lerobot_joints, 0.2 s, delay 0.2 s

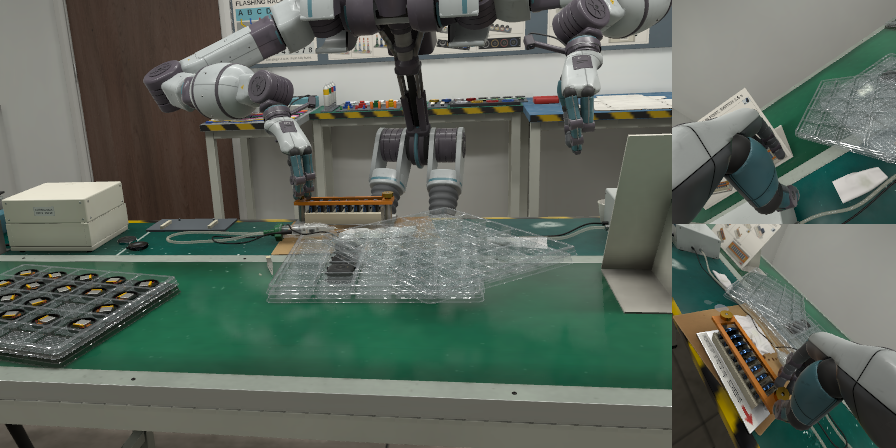R joints 72 60 -67 134 42 -60 37, 533 -118 87, 0 1 -100, 79 61 1, 18, tips 21 38 153, 34 76 155, 9 77 154. L joints 64 95 -48 127 55 -54 57, 579 480 208, 1 0 -100, -98 -17 -1, 30, tips 22 -23 153, 22 -92 155, 9 -54 92. Torso joints 441. Base. Camera 1962 519 441, -90 -35 -27, -34 94 -6
{"right_j1.pos": 71.5, "right_j2.pos": 60.1, "right_j3.pos": -67.3, "right_j4.pos": 134.3, "right_j5.pos": 41.6, "right_j6.pos": -60.3, "right_j7.pos": 36.8, "right_grip.pos": 15, "right_thumb_x.pos": 20.9, "right_thumb_y.pos": 37.7, "right_thumb_z.pos": 152.8, "right_index_x.pos": 33.9, "right_index_y.pos": 76.3, "right_index_z.pos": 155.2, "right_middle_x.pos": 9.0, "right_middle_y.pos": 76.7, "right_middle_z.pos": 154.2, "left_j1.pos": 63.7, "left_j2.pos": 95.3, "left_j3.pos": -48.0, "left_j4.pos": 126.9, "left_j5.pos": 55.2, "left_j6.pos": -53.8, "left_j7.pos": 57.0, "left_grip.pos": 25, "left_thumb_x.pos": 21.7, "left_thumb_y.pos": -23.3, "left_thumb_z.pos": 153.2, "left_index_x.pos": 21.7, "left_index_y.pos": -92.5, "left_index_z.pos": 154.8, "left_middle_x.pos": 8.5, "left_middle_y.pos": -54.5, "left_middle_z.pos": 92.4, "t1.pos": 440.9, "forward.pos": 0.0, "left.pos": 0.0, "turn_left.pos": 0.0}

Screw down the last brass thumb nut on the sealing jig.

{"right_j1.pos": 75.7, "right_j2.pos": 61.4, "right_j3.pos": -70.0, "right_j4.pos": 130.5, "right_j5.pos": 56.8, "right_j6.pos": -52.5, "right_j7.pos": 13.2, "right_grip.pos": 20, "right_thumb_x.pos": 21.0, "right_thumb_y.pos": 34.6, "right_thumb_z.pos": 152.8, "right_index_x.pos": 33.8, "right_index_y.pos": 79.0, "right_index_z.pos": 155.1, "right_middle_x.pos": 9.0, "right_middle_y.pos": 80.6, "right_middle_z.pos": 154.1, "left_j1.pos": 63.7, "left_j2.pos": 95.2, "left_j3.pos": -48.0, "left_j4.pos": 126.9, "left_j5.pos": 55.2, "left_j6.pos": -53.9, "left_j7.pos": 57.0, "left_grip.pos": 25, "left_thumb_x.pos": 21.6, "left_thumb_y.pos": -23.4, "left_thumb_z.pos": 153.2, "left_index_x.pos": 21.6, "left_index_y.pos": -92.4, "left_index_z.pos": 154.9, "left_middle_x.pos": 8.4, "left_middle_y.pos": -54.0, "left_middle_z.pos": 91.9, "t1.pos": 441.0, "forward.pos": -0.1, "left.pos": 0.0, "turn_left.pos": 0.0}
